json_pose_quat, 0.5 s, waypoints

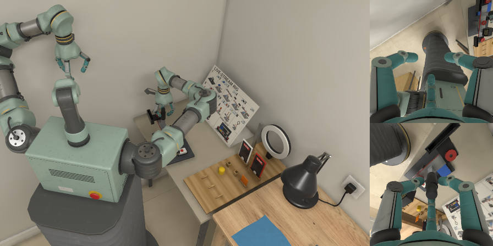R 553 -162 236, 0 0 -100, 78 -63 0, 35, tips 0 -25 147, 22 12 146, -22 13 146. L 364 171 571, -1 0 -100, 69 -72 -1, 59, tips 0 38 139, 32 -19 139, -32 -19 139. Base. Camera -520 -392 1340, 68 7 -73, 17 -98 6
{"right": {"position": [0.553, -0.162, 0.236], "rotation": [0.000, -0.903, -0.431, 0.001], "gripper": 0.035, "thumb": [0.000, -0.025, 0.147], "index": [0.022, 0.012, 0.146], "middle": [-0.022, 0.013, 0.146]}, "left": {"position": [0.364, 0.171, 0.571], "rotation": [0.001, -0.928, -0.372, 0.005], "gripper": 0.059, "thumb": [0.000, 0.038, 0.139], "index": [0.032, -0.019, 0.139], "middle": [-0.032, -0.019, 0.139]}, "base": [0.000, 0.000, 0.000]}

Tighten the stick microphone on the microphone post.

{"right": {"position": [0.553, -0.162, 0.235], "rotation": [0.000, -0.771, -0.637, 0.001], "gripper": 0.034, "index": [0.022, 0.013, 0.146]}, "left": {"thumb": [0.000, 0.038, 0.140], "index": [0.033, -0.019, 0.139]}, "base": [0.000, 0.001, 0.000]}
